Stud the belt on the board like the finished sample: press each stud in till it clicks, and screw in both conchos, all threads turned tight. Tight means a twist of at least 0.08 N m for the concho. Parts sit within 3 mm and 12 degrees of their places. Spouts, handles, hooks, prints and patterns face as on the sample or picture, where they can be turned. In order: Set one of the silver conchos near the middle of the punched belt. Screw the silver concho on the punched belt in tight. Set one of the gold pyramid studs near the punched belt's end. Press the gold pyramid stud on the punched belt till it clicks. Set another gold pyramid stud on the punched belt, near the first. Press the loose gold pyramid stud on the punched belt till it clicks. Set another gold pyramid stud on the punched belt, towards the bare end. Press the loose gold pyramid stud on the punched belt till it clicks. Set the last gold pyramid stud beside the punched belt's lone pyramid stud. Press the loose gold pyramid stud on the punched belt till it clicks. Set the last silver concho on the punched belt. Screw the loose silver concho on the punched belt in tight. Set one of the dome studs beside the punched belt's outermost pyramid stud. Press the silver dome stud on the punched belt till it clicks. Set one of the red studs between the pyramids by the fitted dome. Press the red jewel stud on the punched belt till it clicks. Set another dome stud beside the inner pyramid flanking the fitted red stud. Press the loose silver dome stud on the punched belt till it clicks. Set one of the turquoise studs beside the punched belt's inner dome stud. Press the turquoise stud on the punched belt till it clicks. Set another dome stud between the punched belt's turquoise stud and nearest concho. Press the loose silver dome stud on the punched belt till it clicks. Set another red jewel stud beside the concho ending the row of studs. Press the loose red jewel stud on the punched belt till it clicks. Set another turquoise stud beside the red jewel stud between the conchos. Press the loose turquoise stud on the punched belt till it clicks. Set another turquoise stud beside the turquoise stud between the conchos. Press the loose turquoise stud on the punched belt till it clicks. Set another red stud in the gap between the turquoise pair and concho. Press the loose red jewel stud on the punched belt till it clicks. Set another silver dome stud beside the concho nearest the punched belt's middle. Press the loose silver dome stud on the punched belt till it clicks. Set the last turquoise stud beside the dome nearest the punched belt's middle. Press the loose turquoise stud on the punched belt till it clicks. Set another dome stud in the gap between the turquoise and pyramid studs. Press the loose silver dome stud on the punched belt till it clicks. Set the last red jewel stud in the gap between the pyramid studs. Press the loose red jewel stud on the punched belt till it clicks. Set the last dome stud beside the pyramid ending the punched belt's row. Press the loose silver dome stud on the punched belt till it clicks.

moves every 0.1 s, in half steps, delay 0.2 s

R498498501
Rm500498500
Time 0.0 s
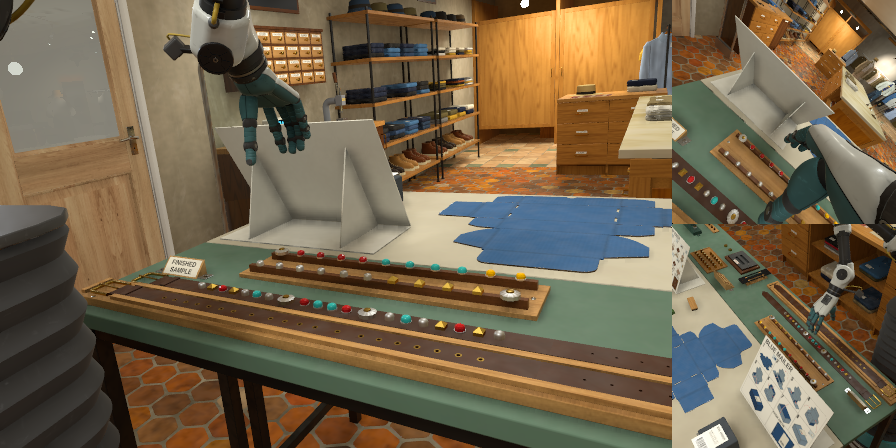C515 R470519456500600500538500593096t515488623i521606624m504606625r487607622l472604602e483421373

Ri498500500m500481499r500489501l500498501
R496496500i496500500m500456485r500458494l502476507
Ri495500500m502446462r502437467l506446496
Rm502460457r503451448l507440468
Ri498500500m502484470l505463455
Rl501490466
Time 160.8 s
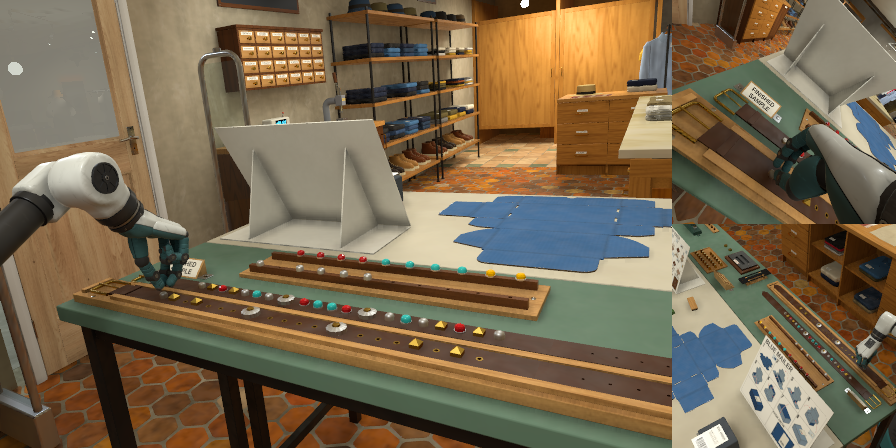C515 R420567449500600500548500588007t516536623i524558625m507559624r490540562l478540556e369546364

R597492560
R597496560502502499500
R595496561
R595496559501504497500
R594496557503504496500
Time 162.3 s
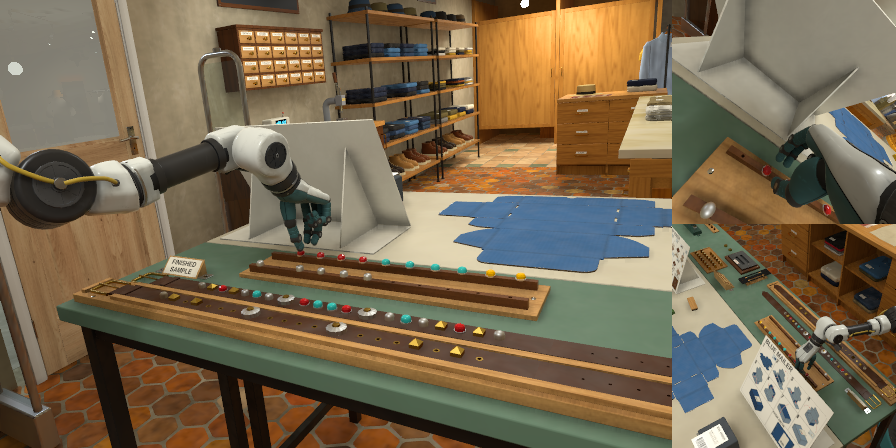C515 R477567484501600503552496586020t515529624i523565625m506564625r490540566l479539559e400519414

hold
R497496499
hold
R496494495
R496494495
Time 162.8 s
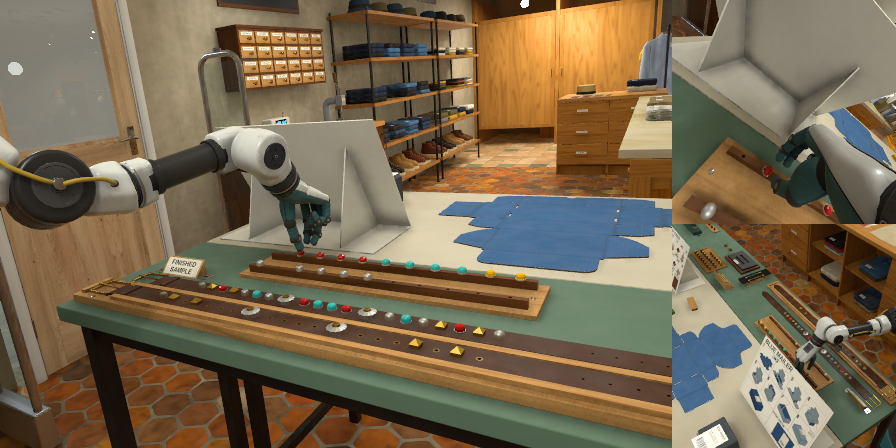C515 R477567484502600503552496586020t515529624i523565625m506564625r490540566l479539559e400519414

R496494495
hold
hold
hold
R487504506
R477510513
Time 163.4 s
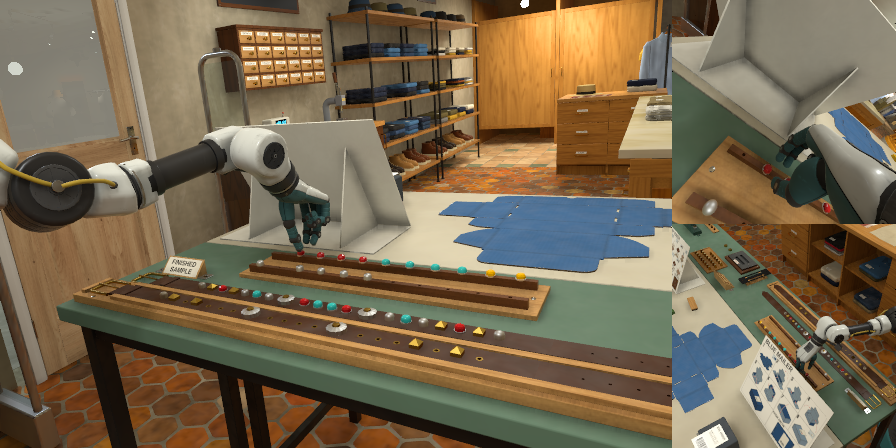C515 R477567484502600503552496586020t515529624i523565625m506564625r490540566l479539559e400520413

R479516512
R491512504
R497510499
R497504499t500505500i500496500m500495500
R497502499
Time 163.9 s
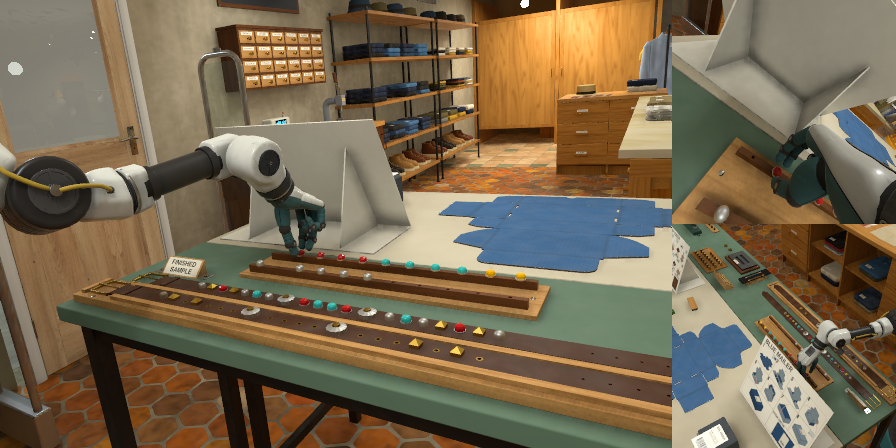C515 R474570485502600503552496586020t515529624i523565625m506564625r490540566l479539559e398521414

Rt500505500i500496500m500494500
Rt500504500i500496500m500494500
R496496500t500499500i500496500m500494500
Ri500496500m500499499
Ri500495500
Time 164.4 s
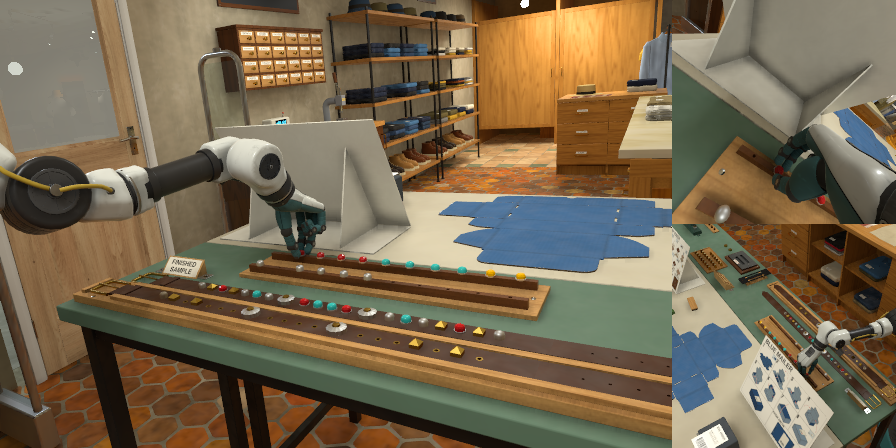C515 R474571485502600503552496586009t515534625i523559625m506558626r490540566l479539559e398521415

Ri500495500
Rt500506499i500499499m500496499
R496488497t501507498m500495499r500501498l500501498
R496478497t501507498r500500497
R496468497i499498500r500500497l501500497
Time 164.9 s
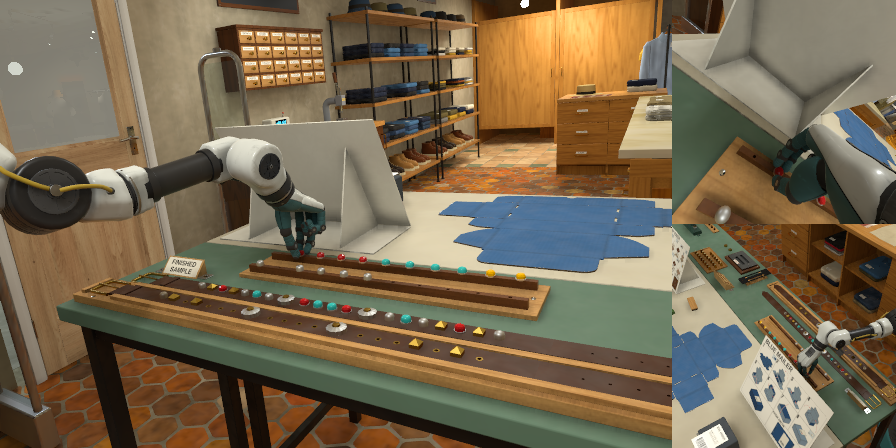C515 R474571486502600503552496586008t515533625i524556626m506556625r490540566l479539559e398521415

R490466494t500504499i499497499r500500497l500500498
R476472478498500501500l500500498
R461478461
R445486440498498501500t500505499r500501498l500501498
R430490427t500506499
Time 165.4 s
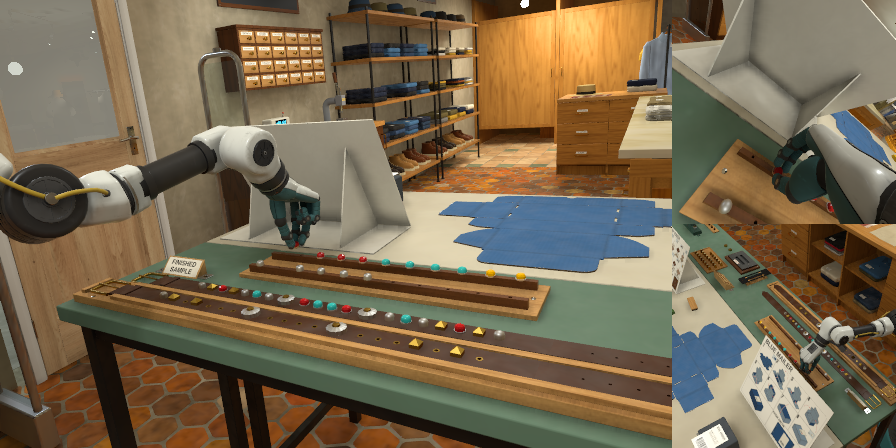C515 R471565483502600503552497586007t515534624i523556625m507555625r490540561l479539556e398523412

R422494420498498501500t500507498
R421496418498498501500t500508498m499496498r499501498l500501499
R422498420498496501500i500497499l500501499
R422498420t500507498
R423498422497498504500l501500499
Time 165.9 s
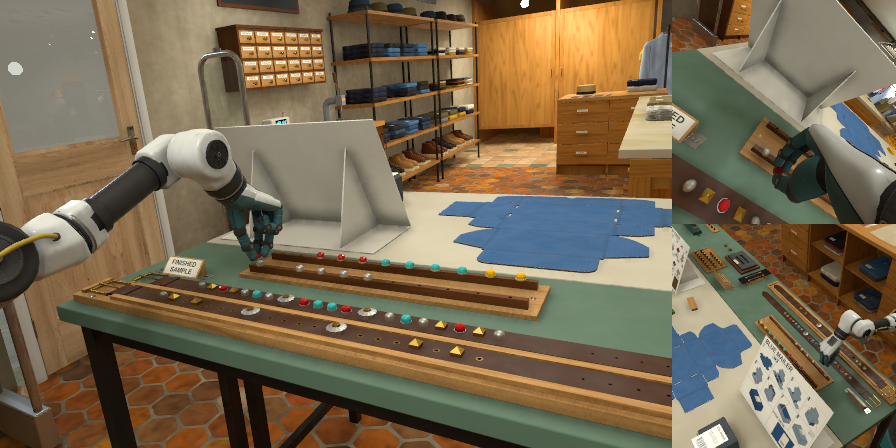C515 R455564465502600502550497586006t515535624i523556625m506555625r490542559l478541554e392536388

R425500421497498504500
R431504429
R439510436499496503500
R454510453
R467510467t500505498
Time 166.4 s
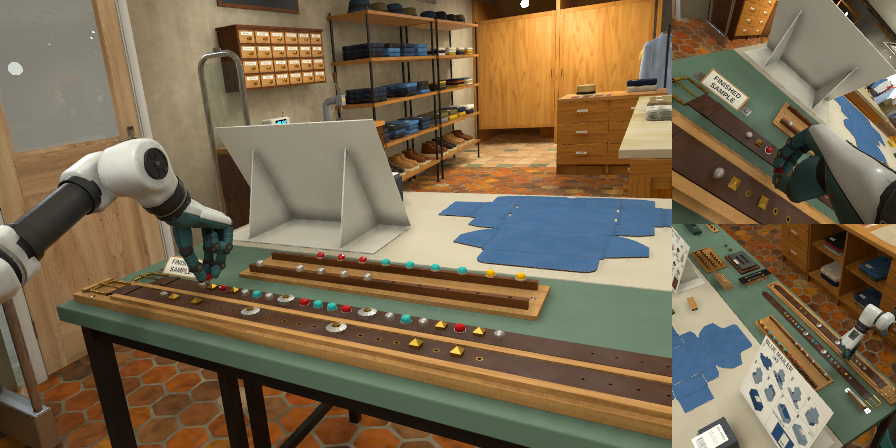C515 R437565446501600501549499587005t515535624i524556625m506555625r490542558l479541552e388536358

R482504484t499504499i499498500m500496499
R494500496498500501500r500500501l500499501
R499498503
Rm500497498
hold
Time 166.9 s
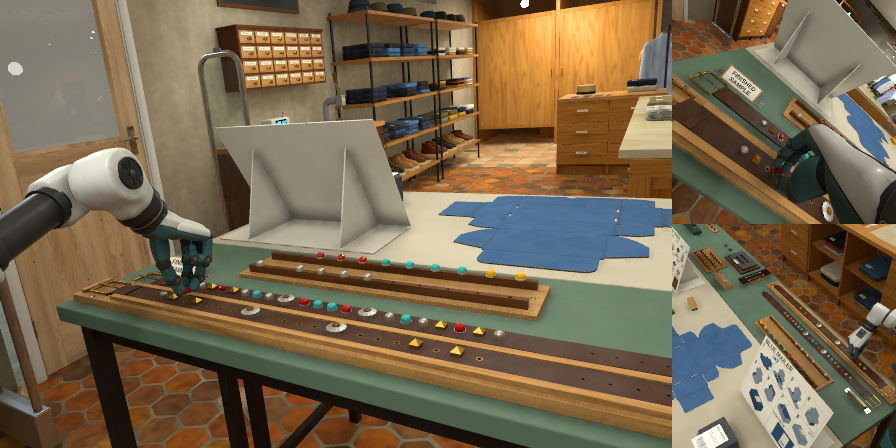C515 R431567439500600500548500588006t515534624i523555625m506555626r490542558l478541553e387531346

hold
hold
R500500504
hold
hold
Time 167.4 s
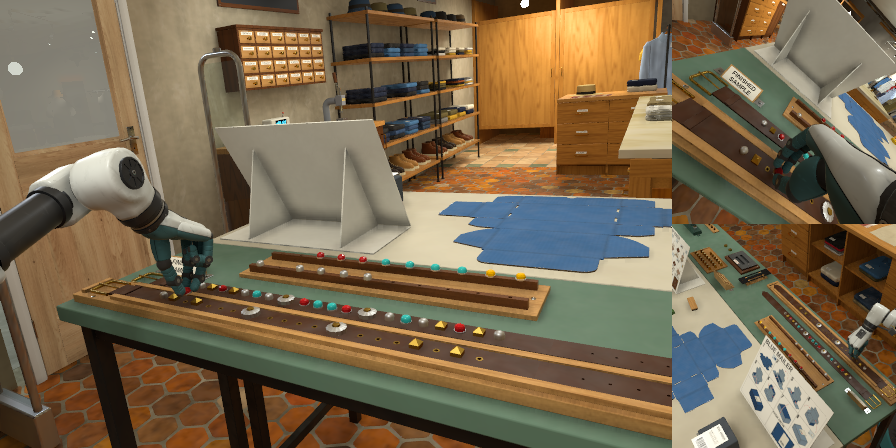C515 R431567439500600500548500588006t514534624i523555625m506555626r490542559l478540553e387531346

Rt501506498
hold
hold
R490506507t500504499
R482514513
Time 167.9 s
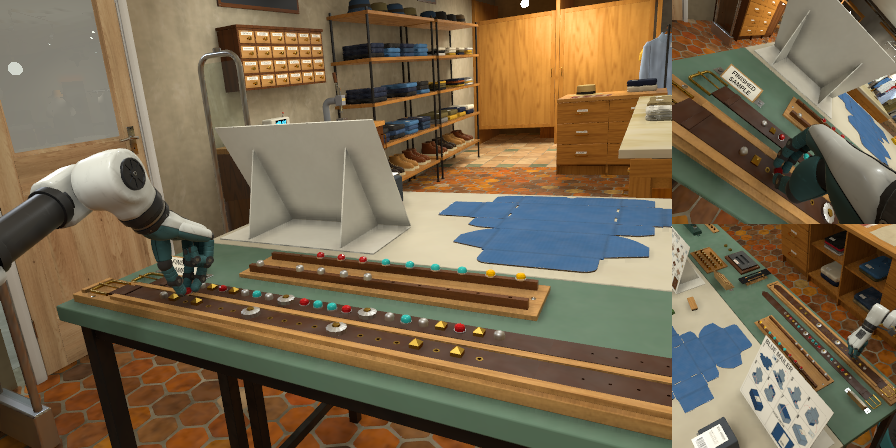C515 R432567440500600500548500588005t515535624i523555625m506555626r490542559l478540553e387532347

R482516513
R491512509
R497510504
R500506500
R498504501
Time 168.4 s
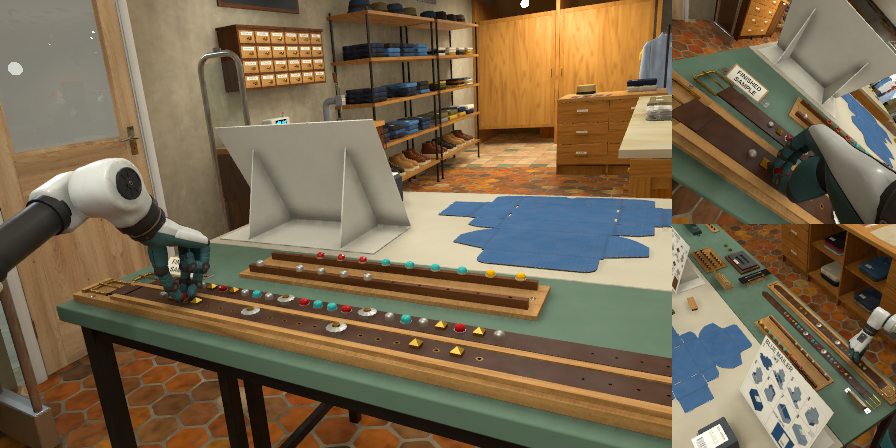C515 R429570442500600500548500588006t515535624i523555625m506555626r490542559l478540553e382537351

R498504501t501506499
Rt501505499
Rt501506499i499498499
Rt501506498
Rt501503499i500499499m500498499
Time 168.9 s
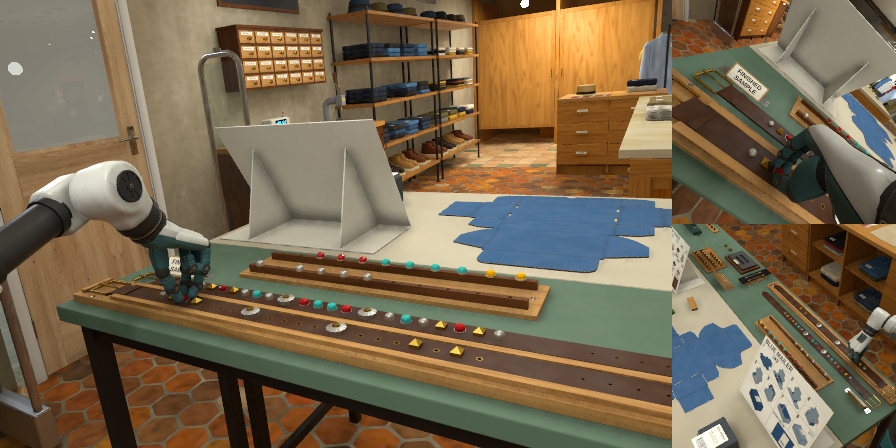C515 R429571441500600500548500588006t514535624i523555625m506555626r490542559l478540553e381537351

R498500501t500499500i501500500m500499500
R498498501t500498500i500502500m500502500
Rt500496500i500504500m500505500
R498492501t500494500i500508500m500508499r500500502l500500502
R496482502t501496500l501499503
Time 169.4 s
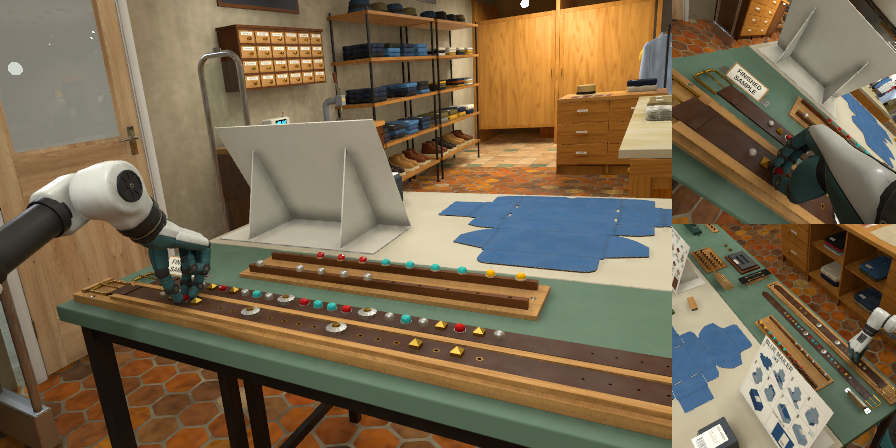C515 R429571441500600500548500588009t514533624i524557625m506557626r490542559l478540553e381537351

R496478502t501506500i500497500m500495500r500499507l501499506
R498482501t501506500i500496500m500496500
R498492501t500506500i500496500m500495500
R498498501t500504500i500496500m500495500
R498502501t500504500
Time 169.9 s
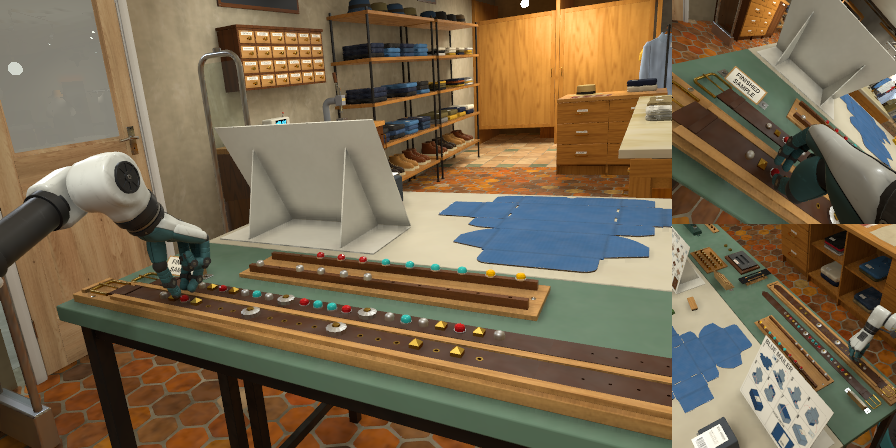C515 R429568441500600500548500588009t515534624i524559625m506558625r490541566l479539560e383536350

R499504503t500504500i500496500m500495500
R499508503t500504500i500495500m500496500
R496512502t500504500
R496516500t500502500i500499500m500499500
R495526498t501509497i499496498m500496498r500500498l500500498
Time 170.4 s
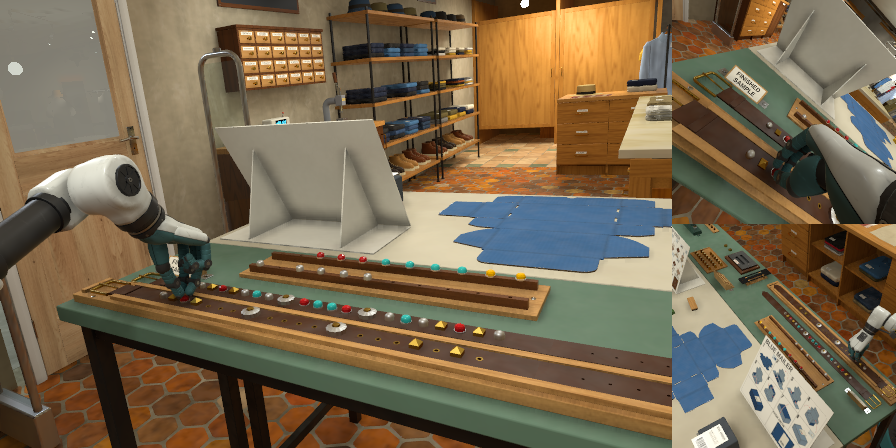C515 R429569442500600500548500588000t515540624i524553625m506551625r490541566l479539560e382536350

R496532495t501516494i498493497m500493497r500500497
R493538494t502520492i498492497m500491497r500500497l501500497
R493542494497500504500t501514494i499496498m500493498r500500497
Rt500508497i500499500m499496500r500500497l501501497
hold
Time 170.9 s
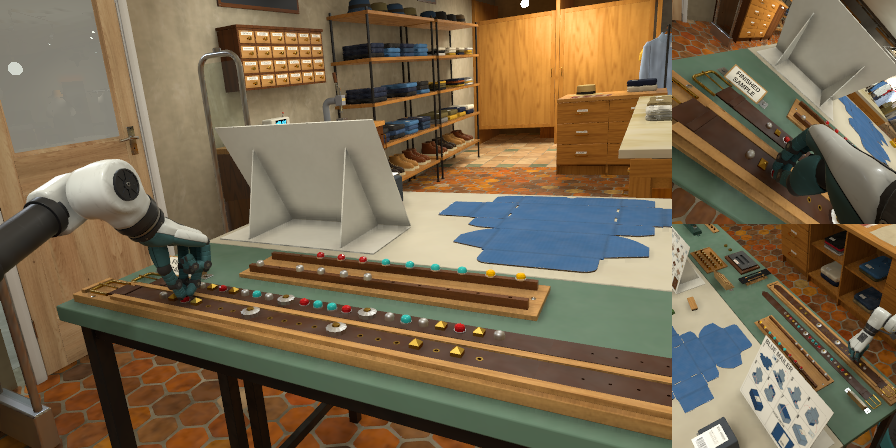C515 R430570442503600502547497588000t516541624i523549624m507550624r490541563l479539557e381537350

R493542494
hold
R495538494t501508498r500501500
R495512494t501505499i500501500m500500501r500500501l500500501
R496486497t500499500i500506501m501506502r500500502l500500503
R510474511t500490500i501512501m501512502
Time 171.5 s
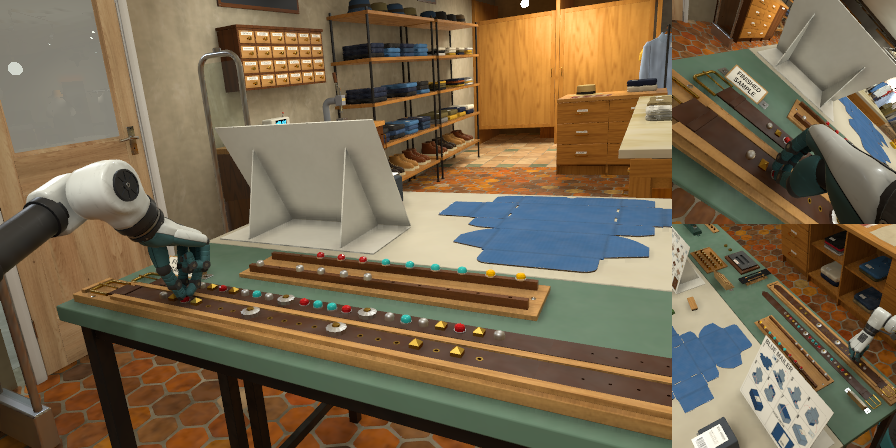C515 R429570442503600502547497588000t515540624i524550625m506549623r490541561l479540555e381537351

R525466534502502499500m501512501r500500502
R545474558502504499500i500507500m500507500r500500502l500500502
R558482576502504499500r500500502
R568490583502504499500r500500502l500499501
R568496583
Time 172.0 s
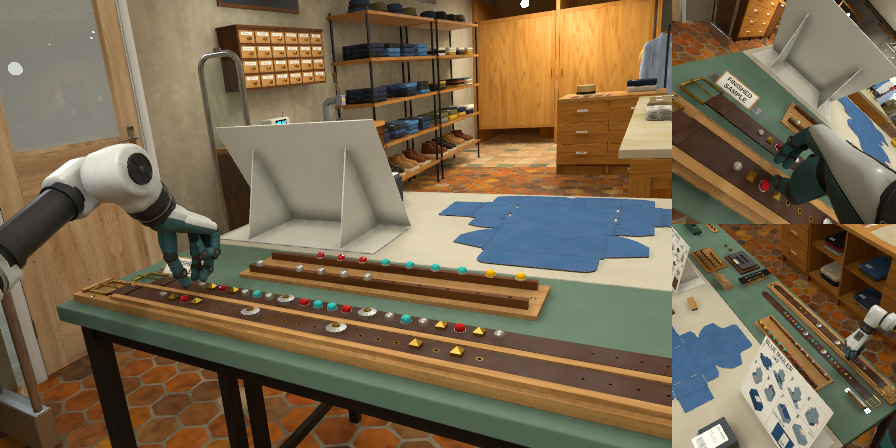C515 R434565447500600501548499587015t515532624i524562626m507563625r490541564l479540558e385538358

R570502582501502497500
R566504579503502496500
R559508569503504496500
R547510557503504496500
R527506534
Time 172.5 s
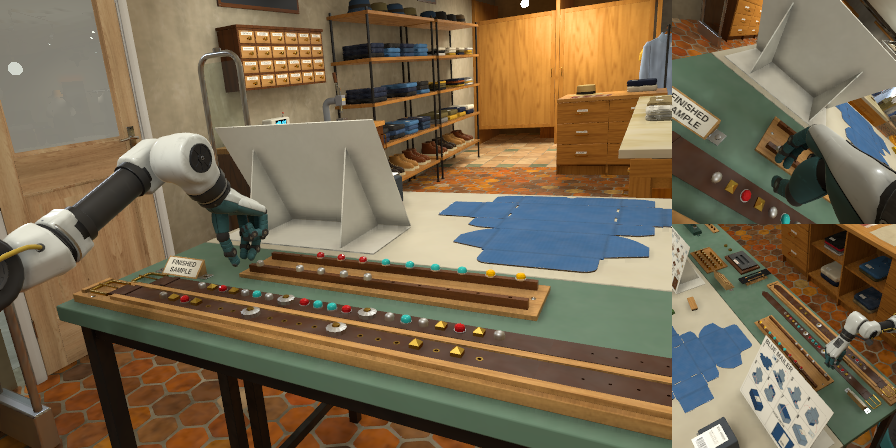C515 R451565467501600502550498586017t515531624i524563626m506563625r490541566l478539559e388538388

hold
hold
hold
hold
R498498501
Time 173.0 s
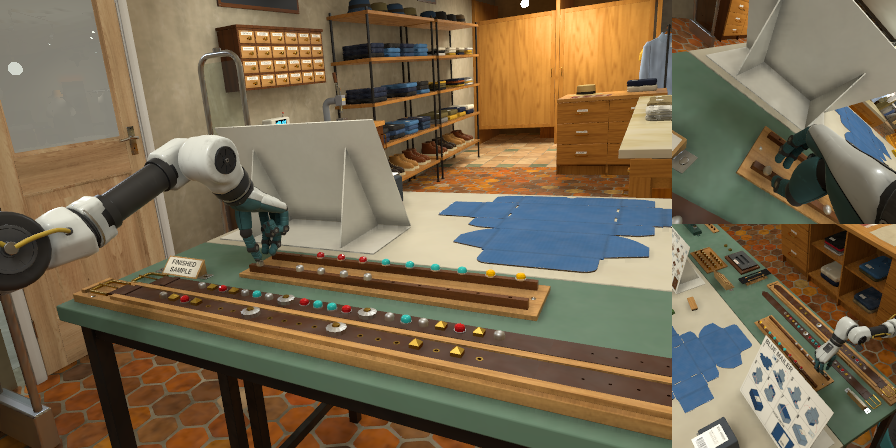C515 R458567475502600503552497586017t515531624i524563626m506563625r490541566l478539559e390535397

R497498499
R497496499
hold
hold
R487502506
R478510510
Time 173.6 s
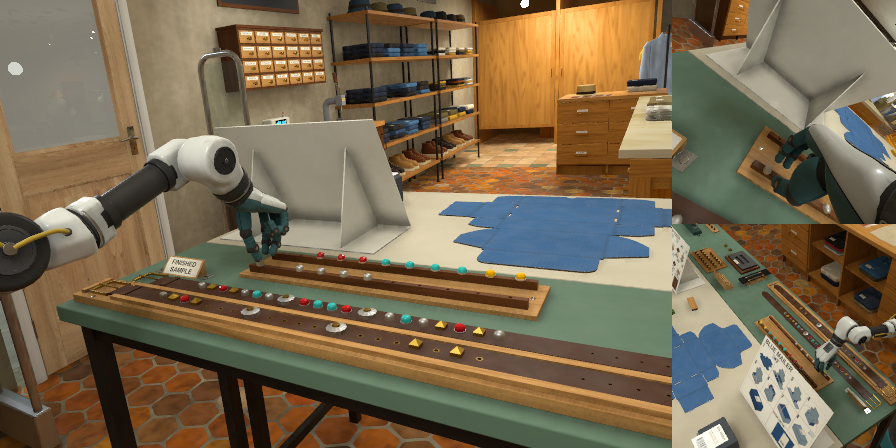C515 R458567475502600503552496586017t515531624i524563626m506563625r490541566l478539559e390535397

R478514510
R489514505
R496510500
R499508498t500504500i500494500m500495500
R499502498
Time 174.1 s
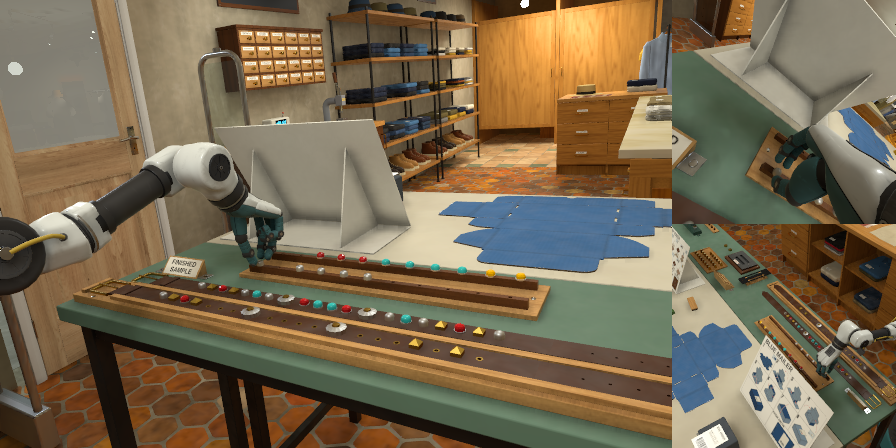C515 R455570477502600503552496586017t515531624i524563626m506563625r490541566l478539559e387537399

Rt500504500i500494500m500495500
Rt500504500i500494500m500495500
Rt500504500i500494500m500495500
Rt500501500i499498499m500499500
R497498499t500505498i499497498m500498498r500500499
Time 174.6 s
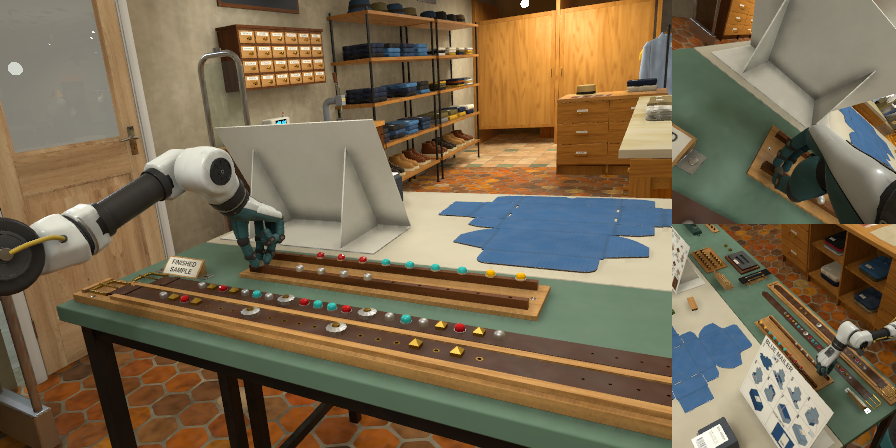C515 R455571476502600503552496586006t515535625i524555626m506556626r490541566l478539559e387537398

Rt501508497r500500497l501500497
R497496499i499497499
R497488499t501508498i499496499m500496499r500500497
R497478499i499495499r500500497l500500498
R496468497l500500498
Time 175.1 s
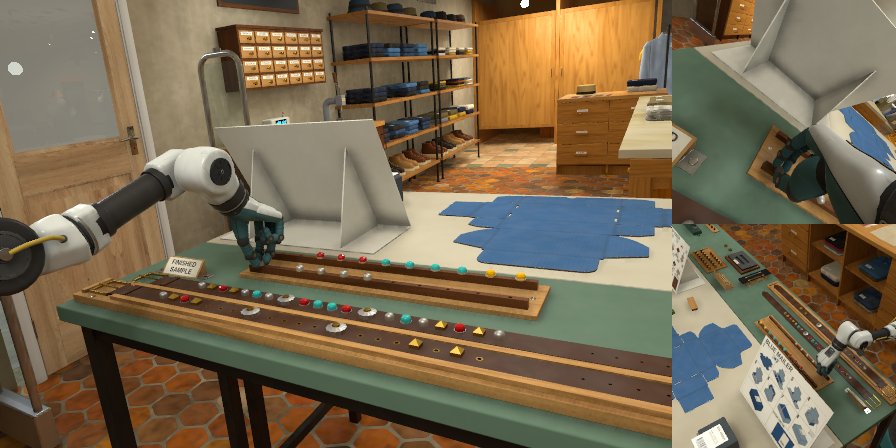C515 R455571476502600503552497586004t515536624i524555626m507556625r490540563l479539557e387537398

R494466492r500500497l500501498
R490472474
R485482454498498501500
R479488432m499496498r500501499l500501498
R474490417498498501500
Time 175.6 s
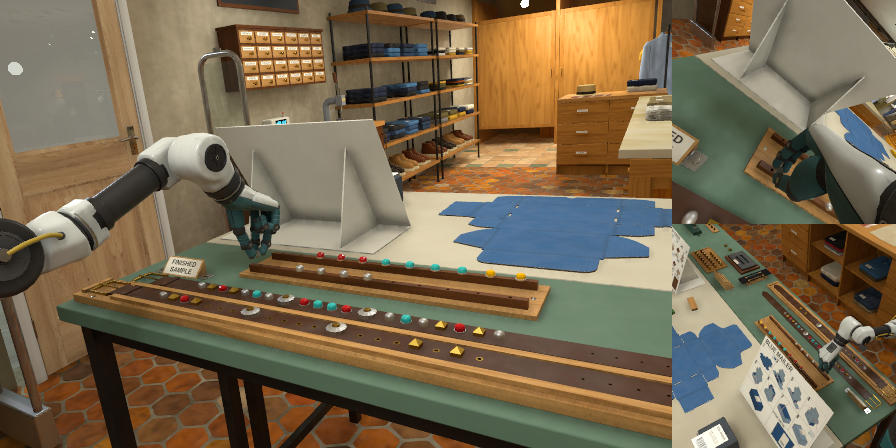C515 R454566473502600503552496586004t515536624i524554626m507556626r490540559l479540554e388537396

R471494407498498501500
R471496405499496503500r499501499
R471498407499496503500
R473500411
R474504417498498501500
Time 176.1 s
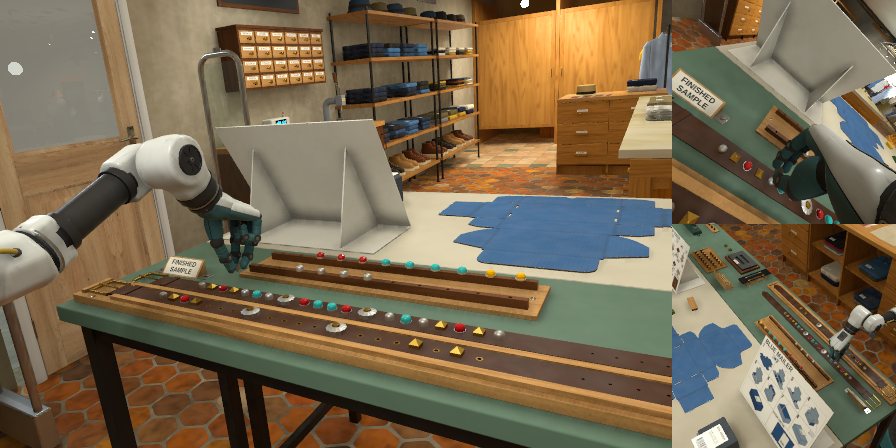C515 R448564452501600502550498587004t515536624i524554626m506556625r490542558l478541552e391537370

R477508429496498502500
R481508447496496502500
R487508464
R493504481
hold
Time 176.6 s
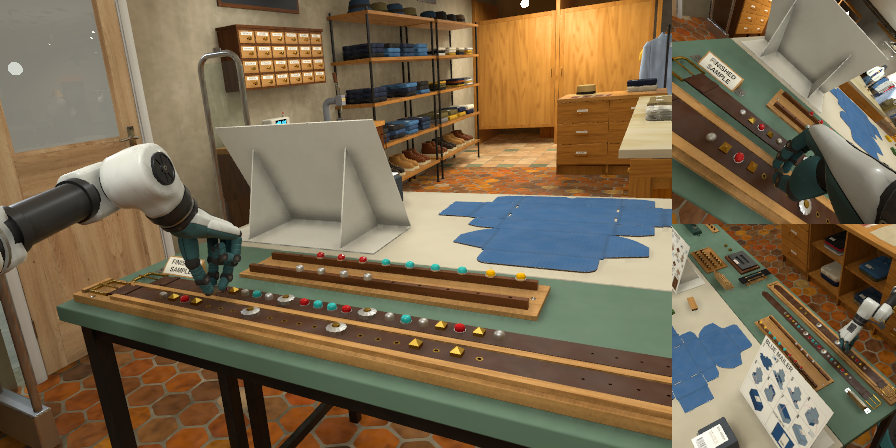C515 R443566434501600500548500588004t515536624i524554626m506556625r490542558l478541552e398520341

R498498501
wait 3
R499498503
R500498504
hold
hold
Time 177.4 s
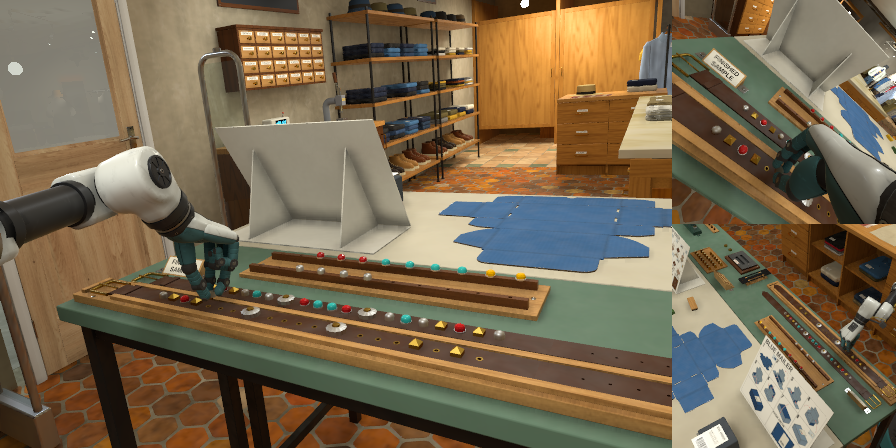C515 R443567433500600500547500588004t515536624i524554626m506556625r490542558l478541552e400515337

hold
R487506510
R476514516
R478516515
R490512507
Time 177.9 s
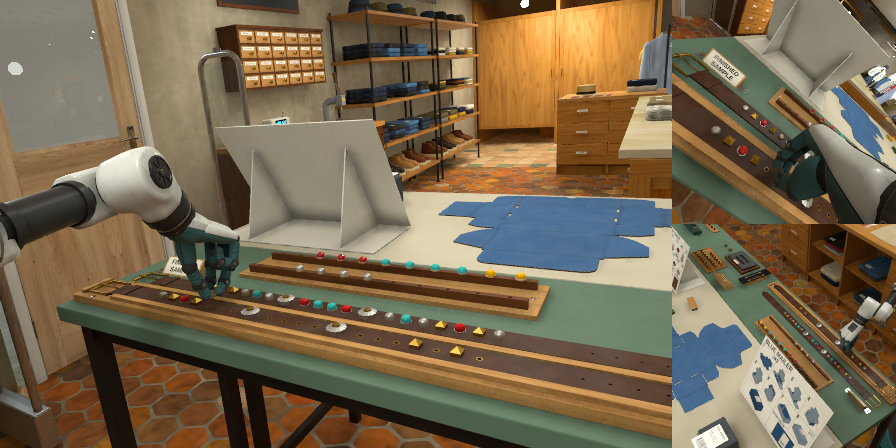C515 R443567433501600500548500588004t515536624i524554626m506556625r490542558l478541552e398517338

R499510503
R500508500
hold
hold
R498502501
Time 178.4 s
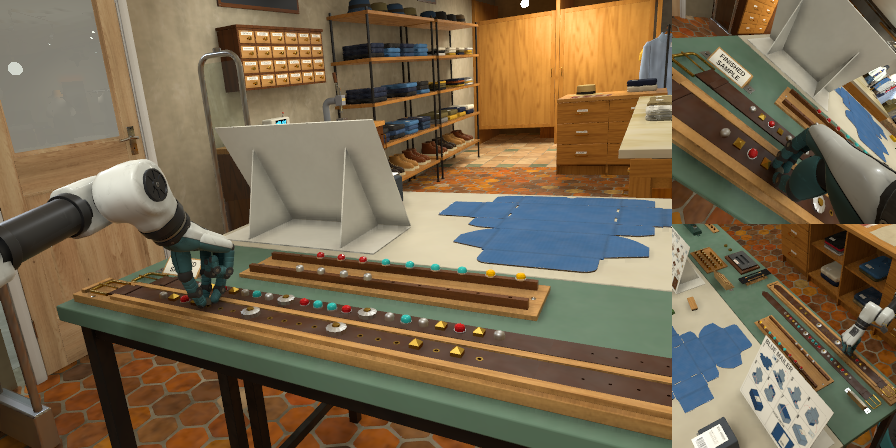C515 R440571435500600500547500588003t515536624i524553626m506556625r490542558l478541552e393524341

hold
hold
R500498500
R500492500
R500492500
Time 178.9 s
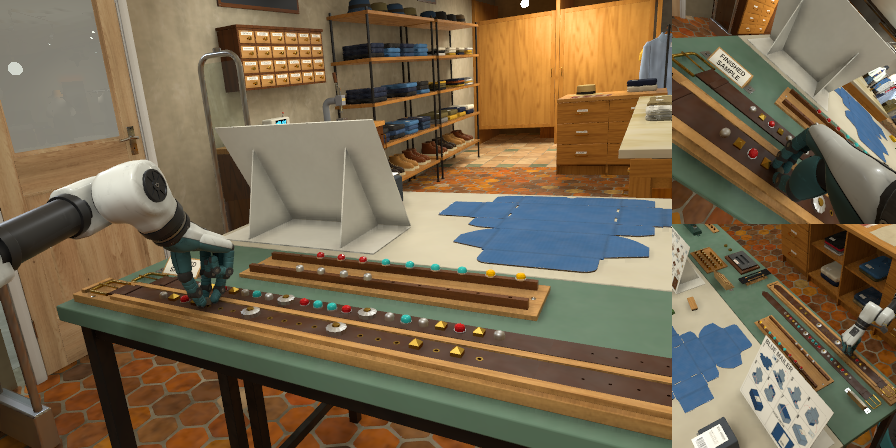C515 R440571435501600500547500588003t515536624i524553626m506555625r490542558l478541552e393524341

R500492500
R498498501
R498502501
R499504503
R499504503
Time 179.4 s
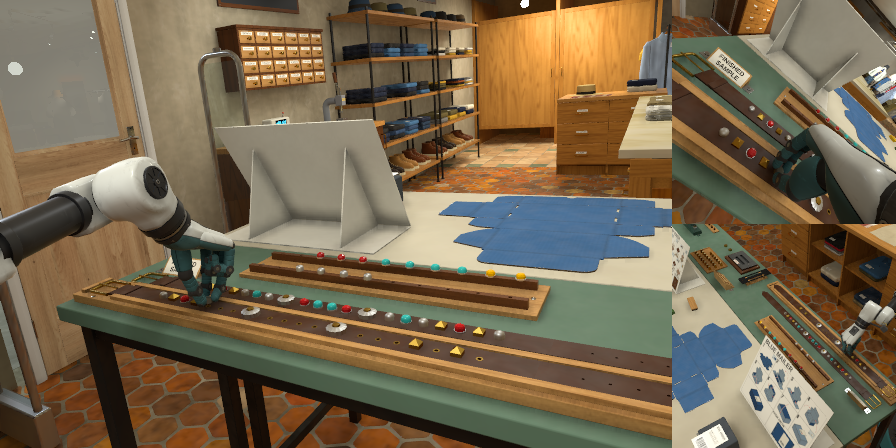C515 R440570434500600500547500588003t515536624i524553626m506556625r490542558l478541552e394523341

hold
hold
hold
R498496501t500504499i499498499m500498499
Rt500499500i500499500m500499500
R498494501t500498500i500502500m500502500
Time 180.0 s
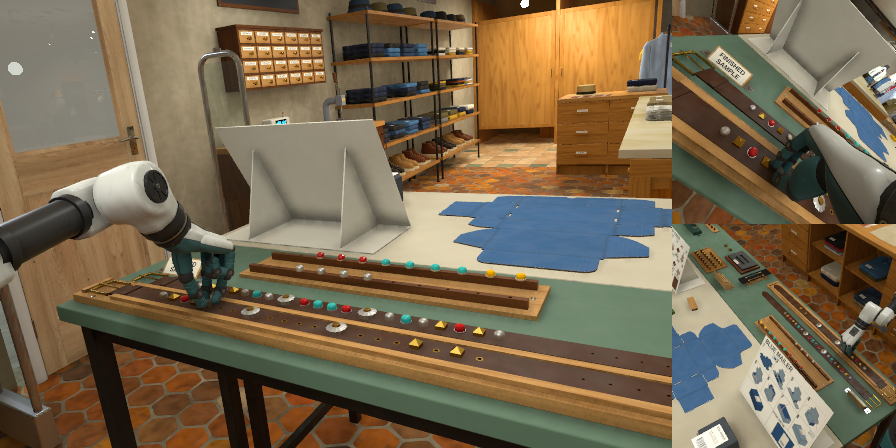C515 R440571435500600500548500588003t515536624i524553626m506555625r490542558l478541552e393524341

R499494503t500496500i500504500m500504500
R499486503t500495500i501510500m500506500r500500502l500500502
R499480503t500506500i500499500m500496500r500498509l501498508
R496480502t500507500i499494500m500495500
R496488500i499492499m500494500
